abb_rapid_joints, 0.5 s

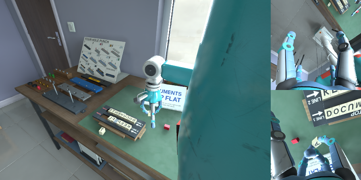R joints -12 35 4 103 35 -92 62, 272 -481 85, 0 -1 -100, 47 -88 1, 73, tips 0 -104 101, 18 0 125, 0 -17 79, -15 0 124. L joints 103 16 -68 89 -78 95 4, 348 -67 477, 0 0 -100, 0 -100 0, 126, tips 0 73 123, 73 0 123, 0 -73 123, -73 0 123. Torso joints 650. Base. Head -60 32. Camera 120 -78 466, 42 -73 -53, -87 -50 0
T_ROB_R: MoveAbsJ [-11.9,35.1,4.3,103.0,34.8,-91.8,62.5], vmax, fine, tool0;
T_ROB_R: g_MoveTo 72.9;
T_ROB_R: Set_thumb [0.0,-103.7,100.5];
T_ROB_R: Set_index [18.1,0.0,125.1];
T_ROB_R: Set_middle [0.0,-17.4,79.2];
T_ROB_R: Set_ring [-14.6,0.0,124.0];
T_ROB_L: MoveAbsJ [103.4,16.4,-67.7,88.5,-77.5,94.7,4.3], vmax, fine, tool0;
T_ROB_L: g_MoveTo 126.1;
T_ROB_L: Set_thumb [0.0,72.7,123.1];
T_ROB_L: Set_index [72.8,0.0,123.1];
T_ROB_L: Set_middle [0.0,-72.8,123.1];
T_ROB_L: Set_ring [-72.8,0.0,123.1];
Set_torso [649.5];
Set_base [0.0,0.0,0.0];
Set_head [-60.0,32.1];

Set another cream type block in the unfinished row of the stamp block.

T_ROB_R: MoveAbsJ [11.7,36.7,-15.3,88.5,38.1,-90.5,32.5], vmax, fine, tool0;
T_ROB_R: g_MoveTo 72.8;
T_ROB_R: Set_thumb [0.0,-104.3,100.9];
T_ROB_R: Set_index [12.0,0.0,123.0];
T_ROB_R: Set_middle [0.0,-17.2,79.7];
T_ROB_R: Set_ring [-8.7,0.0,121.7];
Set_base [-0.1,0.0,0.0];
